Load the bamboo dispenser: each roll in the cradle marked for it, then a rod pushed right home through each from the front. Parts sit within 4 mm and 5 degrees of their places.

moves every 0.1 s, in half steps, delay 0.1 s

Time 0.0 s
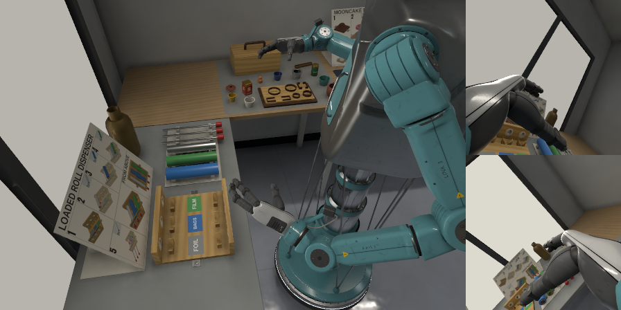C545 R537629508446510417417509555096t515488623i521606624m504606625e645636500 L512647372471507595587543524096t515512623i521394624m504394625e608622328

hold
B500500503
B499500512
B498500524
B497501536
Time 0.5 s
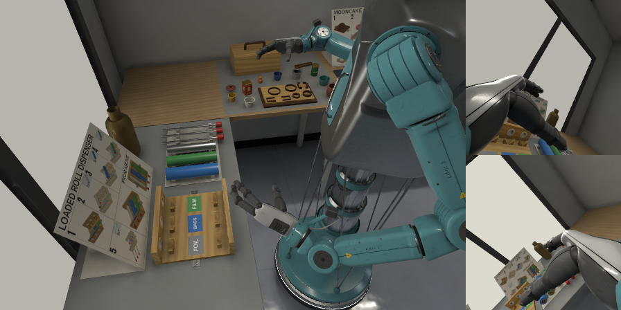C545 R534629506449510415415509552096t515488623i521606624m504606625e643636501 L514647369467507594586543527096t515512623i521394624m504394625e612622328

B496501546
B496501555
B495501563
B495501570
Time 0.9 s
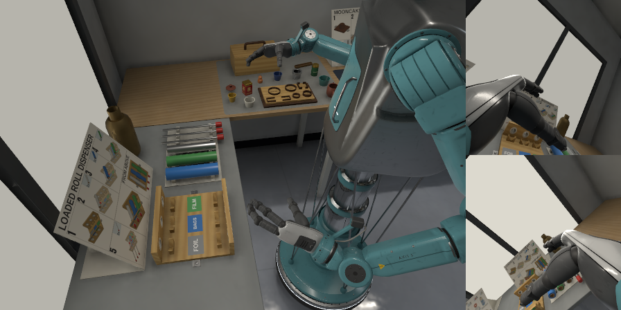C545 R523629492463510408408509538096t515488623i521606624m504606625e631636505 L526647354453507588581543540096t515512623i521394624m504394625e628622330

B494501574
B494501576
B494501577
B494500576
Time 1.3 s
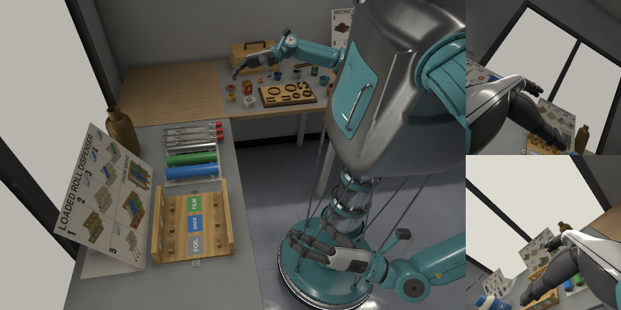C545 R512629471485510402402509515096t515488623i521606624m504606625e614636508 L546647337434507575570543558096t515512623i521394624m504394625e651622337

B494500572
B495501566
B496501560
B496501552
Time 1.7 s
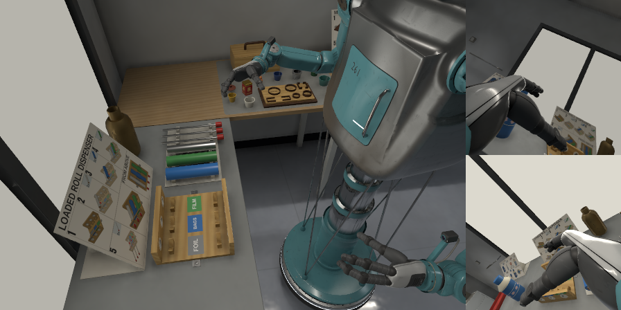C545 R506629450506510401401509495096t515488623i521606624m504606625e598636508 L567647326420507559556543571096t515512623i521394624m504394625e670622348

B497501542
B498500531
B499500519
B499500508
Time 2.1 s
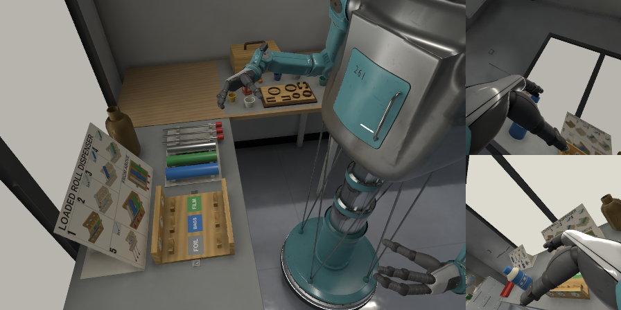C545 R505629440516510402402509485096t515488623i521606624m504606625e590636506 L578647322414507551549543576096t515512623i521394624m504394625e678622354

hold
hold
hold
hold
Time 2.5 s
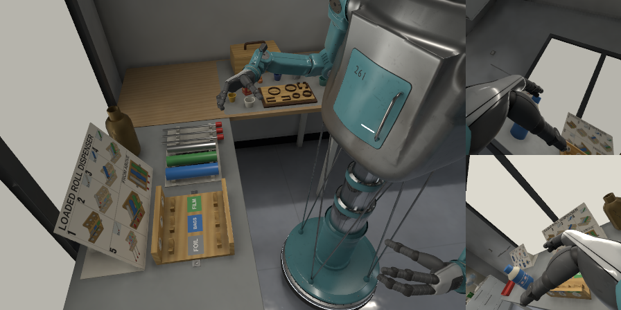C545 R505629440516510402402509485096t515488623i521606624m504606625e590636506 L578647322414507551549543576096t515512623i521394624m504394625e678622354

hold
R500504500
R500508500e498506507 L500498500e504504499
R500514500e499512511 Le507508499
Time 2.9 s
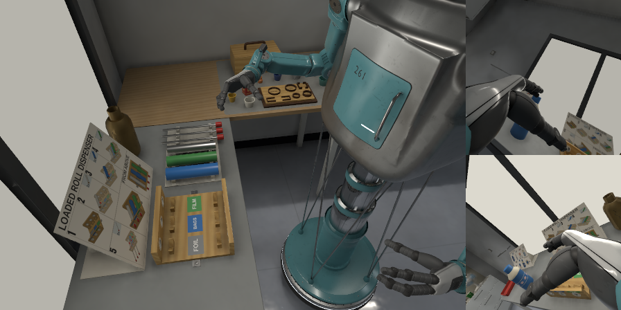C545 R505629440516510402402509485096t515488623i521606624m504606625e590637506 L578647322414507551549543576096t515512623i521394624m504394625e678623354

R500522500e499516511 Le510512500
R500526500e499522508 Le510512500
R500530500e498526507 Le511516501
R500534500e498532507 Le513518500
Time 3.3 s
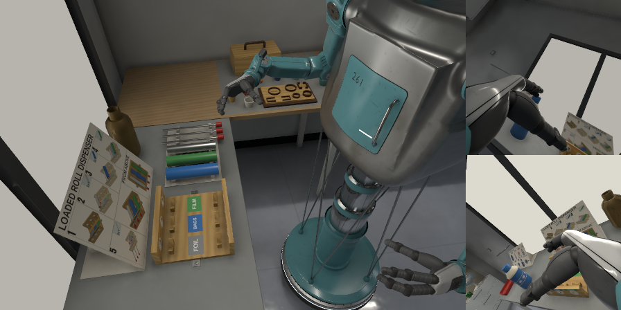C545 R505635440516510402402509485096t515488623i521606624m504606625e590641508 L578647322414507551549543576096t515512623i521394624m504394625e681625354

R500540500e498534507 L500498500e513518500
R500542500e499536506 Le513520500
R500544500e499538506 Le513520500
R500544500e499540506 Le513520500
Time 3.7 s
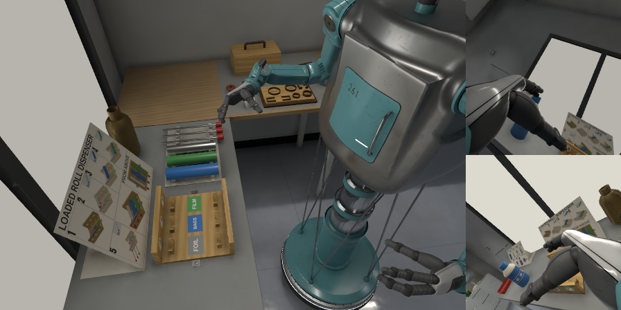C545 R504644440516510402402509485096t515488623i521606624m504606625e590649510 L578647322414507551549543576096t515512623i521394624m504394625e683629354

R500544500e498540504 Le510520500
R500542500e500538503 Le510520500
R500542500e498538504 Le508520501
R500538500e499536506 Le508518501
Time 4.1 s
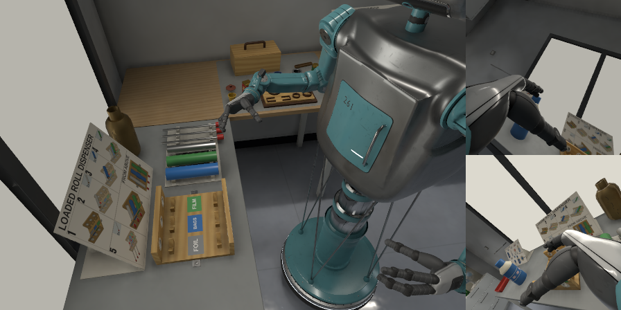C545 R505653440516510402402509485096t515488623i521606624m504606625e590657510 L578647322414507551549542576096t515512623i521394624m504394625e686633354

R500534500e498532504 Le506516501
R500530500e500526503 L500502500e506514501
R500526500e500522503 Le503512500
R500520500e500518503 Le503510500
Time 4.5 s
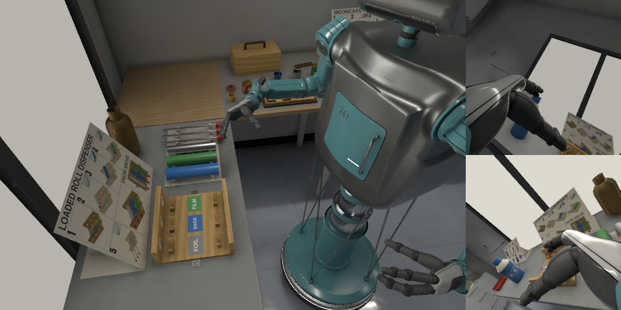C545 R505659440516510402402509485096t515488623i521606624m504606625e590663511 L578647322414507551549543576096t515512623i521394624m504394625e687636354

R500514500e500512503
Re500504503
hold
hold
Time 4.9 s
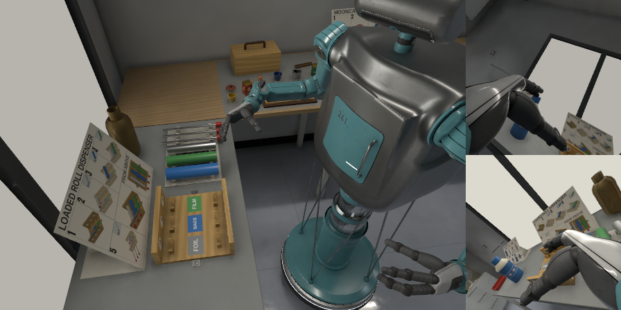C545 R504661440516510402402509485096t515488623i521606624m504606625e589664512 L578647322414507551549543576096t515512623i521394624m504394625e687637354

R495504504505496506500t500505501i500495501m500494500
R489504509508492514500t500511501i500489501m500489500
R481504515513490520500i500488501m500488500
R478504517516488523500t500512500i500488500m500488500
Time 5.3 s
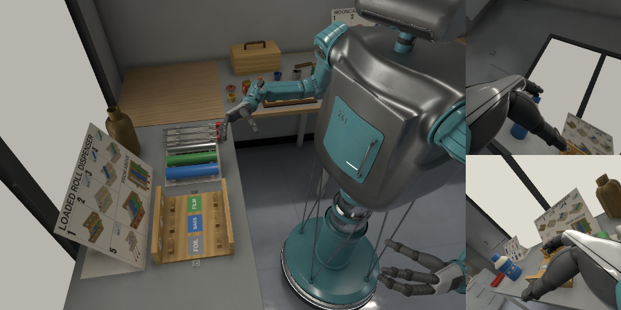C545 R503662441519517403402501481084t515497624i521595626m504597625e586664513 L578647322414507551549543576096t515512623i521394624m504394625e687637354

R475506520518486526500t500512500i500489500m500488500
R476506522520484528500t500513500i500489500m500488500
R476506522520484528500t500513500i500489500m500488500
R477504519520484528500t500502500i500500499m500499500
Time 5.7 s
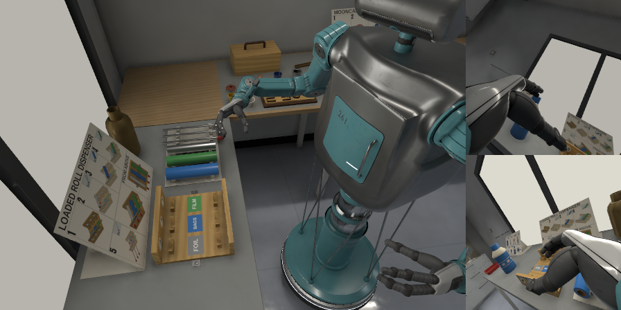C545 R498663446525534409406485469056t515511624i521582626m504583625e577663515 L578647322414507551549543576096t515512623i521394624m504394625e687637354

R477504519520484528500t500510499i500494499m500497499
R477506519520484528500t499500500i500498500m500498500
R478506520518486529500t500504500i500495500m500495500
R478506520518486529500t500502500i500496500m500496500
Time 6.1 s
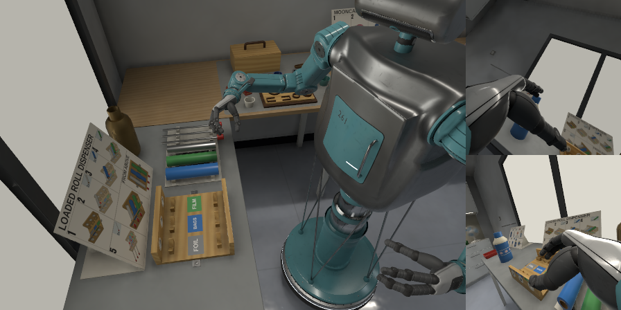C545 R493665450525551418415472456048t515516624i521578625m504579625e569661517 L578647322414507551549543576096t515512623i521394624m504394625e687637354

R477506519520484528500t501507500i500496500m500498500
R478506517520484528500t502520496i500487498m500494498
R478506517520484528500t500502500i500498500m500499500
R479506519521486529500t499496501i500502501m500499501
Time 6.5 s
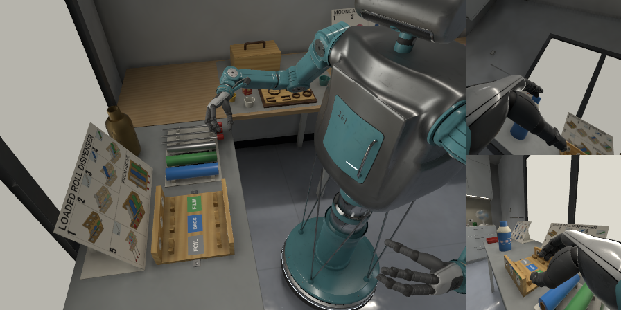C545 R488667454522566429428462442028t516529623i521569624m504574624e562659518 L578647322414507551549543576096t515512623i521394624m504394625e687637354

R479506519521486529500m500501501
R479506519520484528500t500494501
R478506517520484528500i500501500
R479508519520484528500
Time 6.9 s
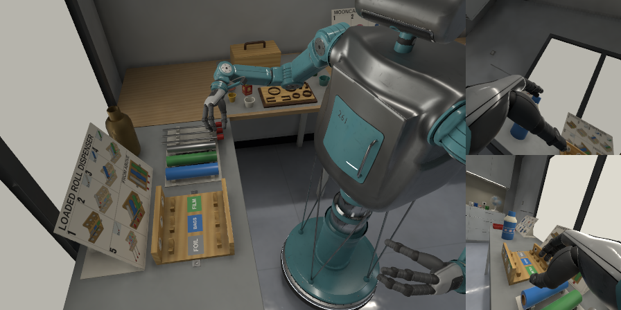C545 R483669459514580441443458429041t515519625i521575626m504575625e556656520 L578647322414507551549543576096t515512623i521394624m504394625e687637354

R479508519518486529500
R479506519518486529500
R479506519520484528500
R479508519520484528500
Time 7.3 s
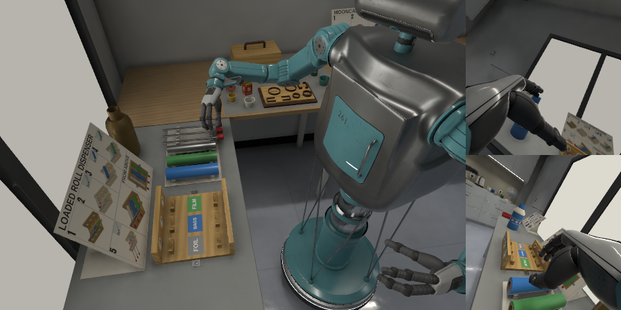C545 R478671463502588453461458418042t515518625i521575626m504575625e552654520 L578647322414507551549543576096t515512623i521394624m504394625e687637354

R481508518520484528500
R481508518520486528500
R482508517520486528500
R486508514520484528500
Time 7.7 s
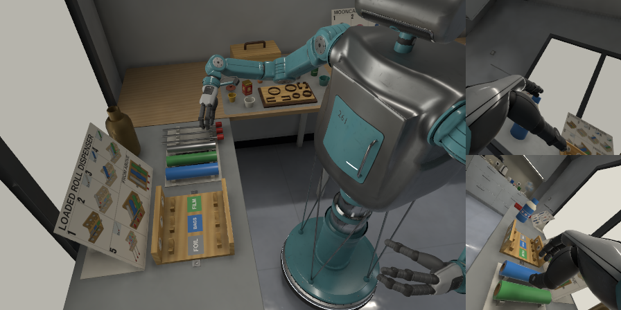C545 R474673467488593465478463410042t515518625i521575626m504575625e549651521 L578647322414507551549543576096t515512623i521394624m504394625e687637354

R486508511520484528500
R487508510518484529500
R489510509518486529500
R489510509520486528500
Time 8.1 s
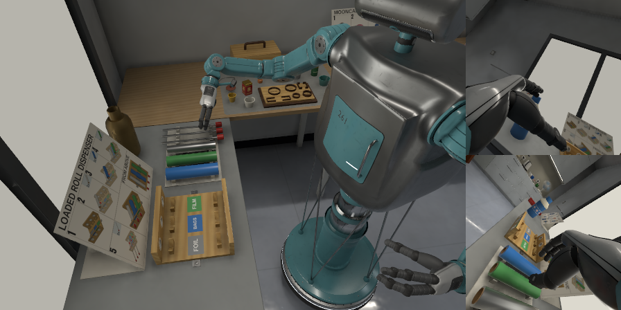C545 R471674470472593476496473404042t515518625i521575626m504575625e549650522 L578647322414507551549543576096t515512623i521394624m504394625e687637354

R491510507520484528500
R489514509520484528500
R478526515516488523500
R466540522511492517500
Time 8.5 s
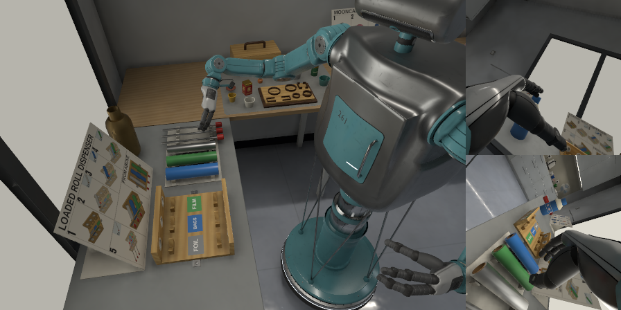C545 R467678472456588484510487401042t515518625i521575626m504575625e549650522 L578647322414507551549543576096t515512623i521394624m504394625e687637354

R455560521
R451572516
R461566508
R474548503
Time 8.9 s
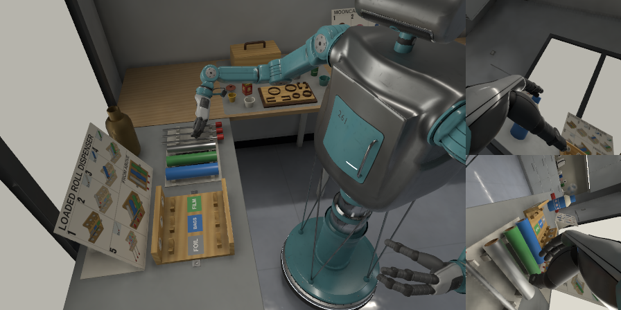C545 R458691476454587484512489401042t515518625i521575626m504575625e543652517 L578647322414507551549543576096t515512623i521394624m504394625e687637354

R489526499
R497508500501500502500
hold
hold
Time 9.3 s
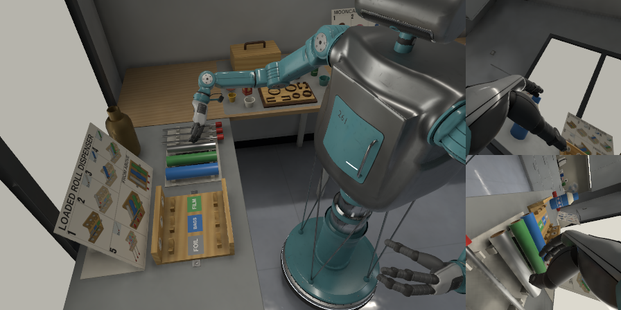C545 R456694476453587485512490401042t515518625i521575626m504575625e542653515 L578647322414507551549543576096t515512623i521394624m504394625e687637354

hold
R494520499
R490540497
R486556496
R488558497t500504500i500496500m500498500
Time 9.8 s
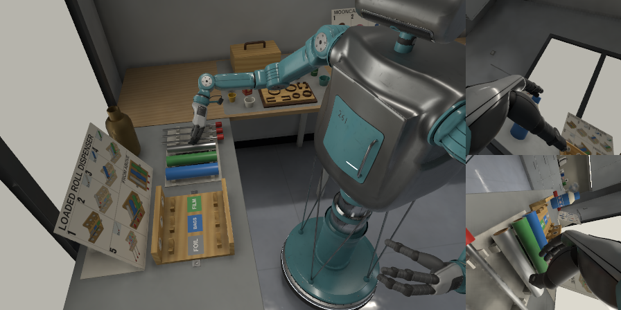C545 R455699475453587485512489401042t515518625i521575626m504575625e541654511 L578647322414507551549543576096t515512623i521394624m504394625e687637354

R492548499t500506500i500494500m500495500
R497536500
R500520500t500505500i500499500m500495500
Rt499500500m500498500
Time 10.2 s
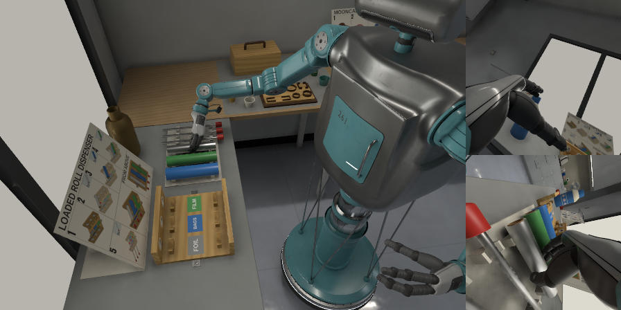C545 R454709475453587484512489401033t515523625i521571626m504571625e539656508 L578647322414507551549543576096t515512623i521394624m504394625e687637354

Rt500504499i500495499
Rt501509498i500492498m500497499
Rt501513497i500489498m500495499
Rm500495498
Rt501512497m500494498
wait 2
R498494501
R498484501
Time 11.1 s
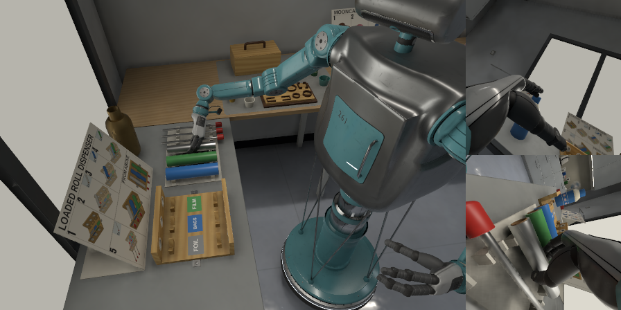C545 R453709475453587485512489401030t515525624i522570626m504571625e539656508 L578647322414507551549543576096t515512623i521394624m504394625e687637354

R498470501
R500454500
R502430496
R503412488
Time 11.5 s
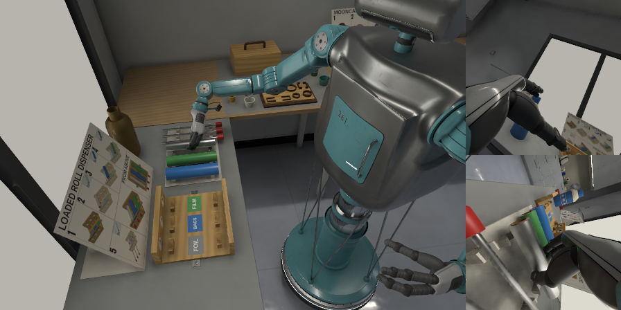C545 R453702475453587485512490401030t515525624i522569626m504570625e540654511 L578647322414507551549543576096t515512623i521394624m504394625e687637354

R505420458499500498500
R507442425
R510470400
R511488392
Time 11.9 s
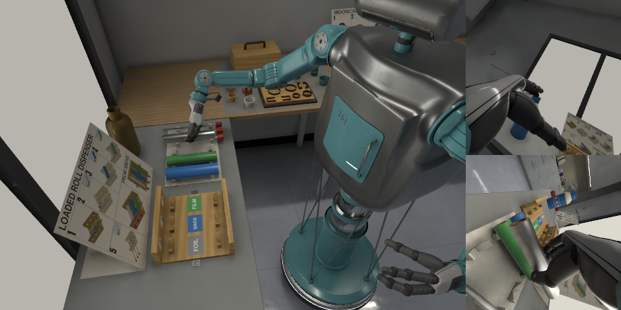C545 R455687464454587485512490401030t515525624i522569626m504570625e539653511 L578647322414507551549543576096t515512623i521394624m504394625e687637354

R514500389
R514500389
R513500388
R513500388
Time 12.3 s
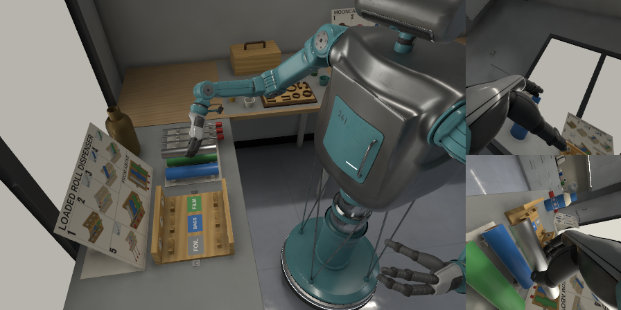C545 R458687441454587485512490401030t515525624i522569626m504570625e536657501 L578647322414507551549543576096t515512623i521394624m504394625e687637354

R514502389
R514502389
R512500390
R512500390
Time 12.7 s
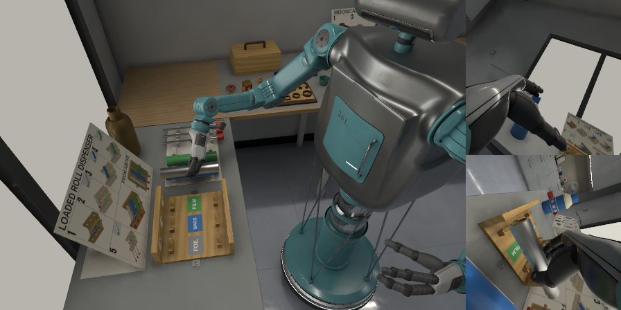C545 R460687418454587485512489401030t515525624i522569626m504570625e532660488 L578647322414507551549543576096t515512623i521394624m504394625e687637354

R514500389e489508419
R513500388e491504415
R513500388e489496419
R512500390e478482433
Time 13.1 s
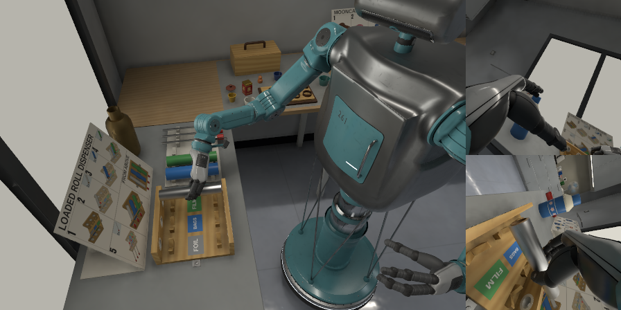C545 R463688394454587485512489401030t515525624i522569626m504570625e530661470 L578647322414507551549543576096t515512623i521394624m504394625e687637354

R513500395e469470448
R512500403e465462453
R510500426e476470457
R507500448
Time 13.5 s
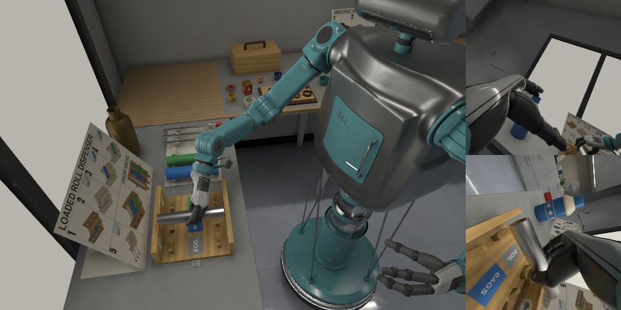C545 R466688373453587485512490401030t515525624i522569626m504570625e524654460 L578647322414507551549543576096t515512623i521394624m504394625e687637354

R503500475
R501500492
R500500500
hold
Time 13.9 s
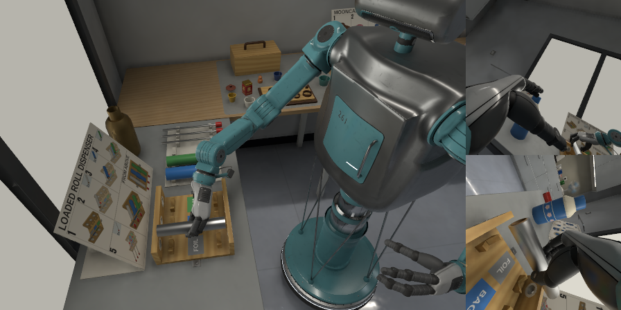C545 R466688368453587485512489401030t515525624i522569626m504570625e524653457 L578647322414507551549543576096t515512623i521394624m504394625e687637354

hold
R500518500500500503500
R500538497
R502556499
R500560500
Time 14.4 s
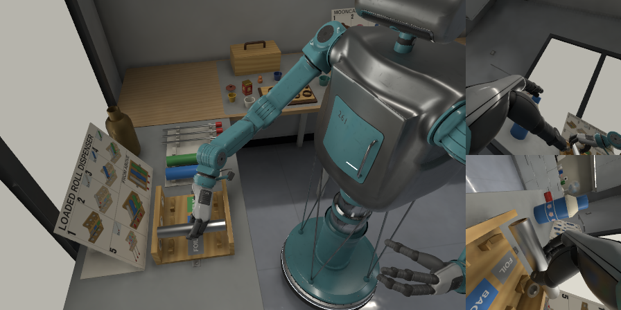C545 R466693368452587485512489401030t515525624i522569626m504570625e526655456 L578647322414507551549543576096t515512623i521394624m504394625e687637354

R500556500
R500546500
R500534500
R501526502t501510498i499493498m501497499
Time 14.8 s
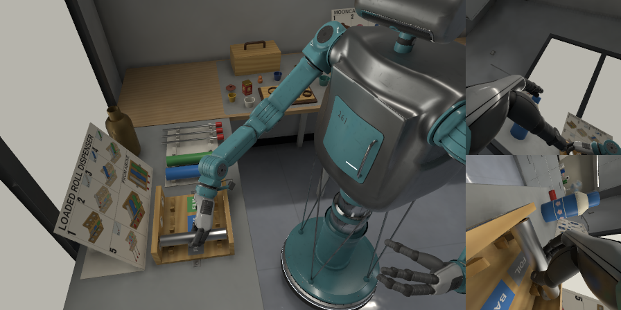C545 R466704368452587485512489401030t515525624i522569626m504570625e527655454 L578647322414507551549543576096t515512623i521394624m504394625e687637354

R500514500t500503500i500498500m500499500
R500506500t500499500i500501500m500501500
Rt500499500
Rt500499500i500502500m500502500
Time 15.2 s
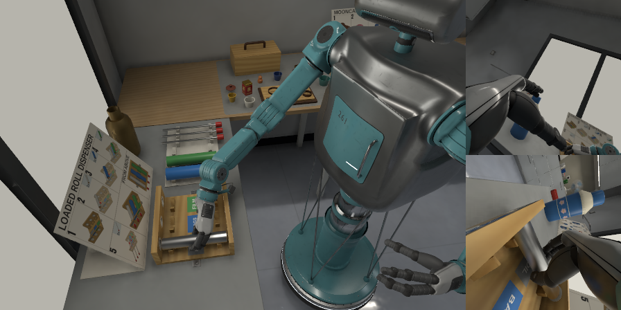C545 R466707368452587485512489401034t515522625i522571626m504572625e528656454 L578647322414507551549543576096t515512623i521394624m504394625e687637354

Rt500498500i500502500m500503500
Rt500495500i500506500m500505500
Ri500505500m500503500
Rt500497500
hold
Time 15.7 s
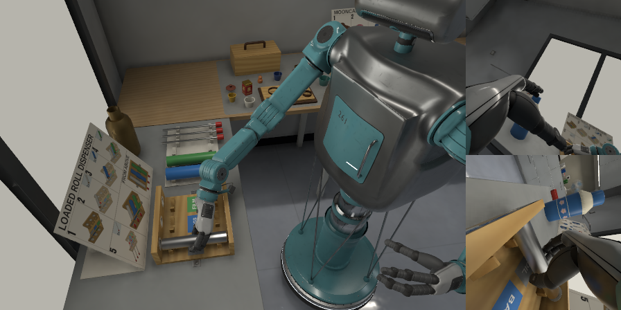C545 R466706368452587485512489401043t515518625i522576626m504576625e528656454 L578647322414507551549543576096t515512623i521394624m504394625e687637354

R500488500i499500500
R500464500
R501434507
R498412517
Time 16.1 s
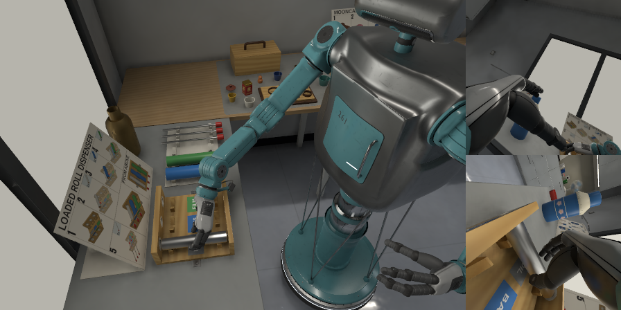C545 R466699368452587485512489401043t515518625i521576626m504576625e527655456 L578647322414507551549543576096t515512623i521394624m504394625e687637354

R496418544503500500500t500495500i500505500m500505500
R493448577506500501500m500506500
R493478603507500499500t500495500m500505500
R491494614507500499500
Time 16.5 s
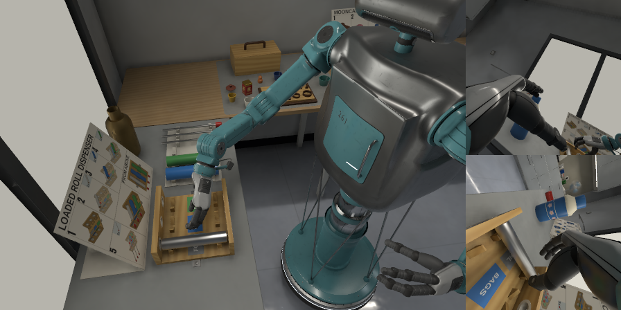C545 R465687382452587487512492401052t515514625i521581626m504581625e524655469 L578647322414507551549543576096t515512623i521394624m504394625e687637354

R490500616507500499500
R491502614507500499500
R491502614507500499500
R490502616508500501500
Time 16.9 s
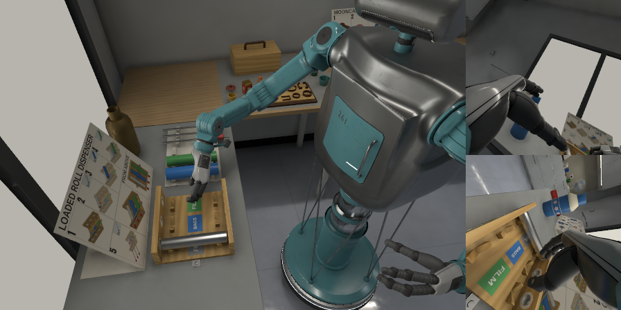C545 R463687407452587492512497401054t515513625i521581626m504581625e526654488 L578647322414507551549543576096t515512623i521394624m504394625e687637354

R490502616508500501500
R491500614507500499500
R490506610509500498500e521480568
R490518603507500499500
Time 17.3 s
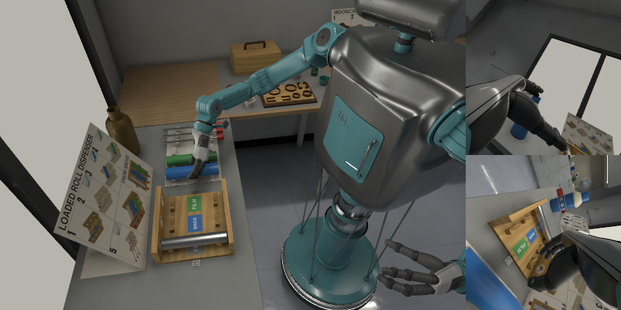C545 R461688431451587496512503401054t515513625i521581626m504581625e529650505 L578647322414507551549543576096t515512623i521394624m504394625e687637354

R493530577506500501500
R496538544
R498534517502500499500
R501518504
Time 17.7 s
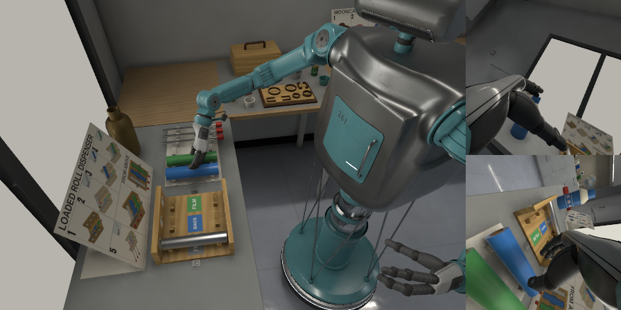C545 R460694442451587498512505401054t515513625i521581626m504581625e533649510 L578647322414507551549543576096t515512623i521394624m504394625e687637354

hold
R500500500
hold
R499504498
R493518498
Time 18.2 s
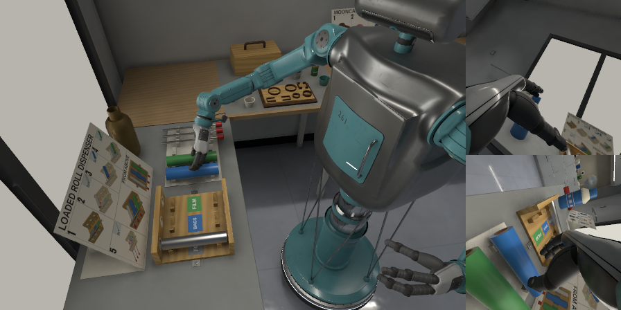C545 R460695442452587499512505401054t515513625i521581626m504581625e533649510 L578647322414507551549543576096t515512623i521394624m504394625e687637354

R489536499
R486550498
R487556500t500504500i500497500m500497500
R492548499t500506500i500495500m500495500
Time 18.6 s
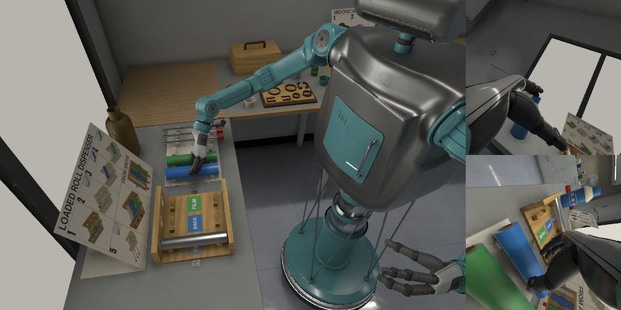C545 R458703441452588499512505401054t515513625i521581626m504581625e532652506 L578647322414507551549543576096t515512623i521394624m504394625e687637354

R497534500t500506500
R500518500t500505500i500498500m500495500
Rt500500499i500498500m501500500
Rt501505499i500496499m500498500
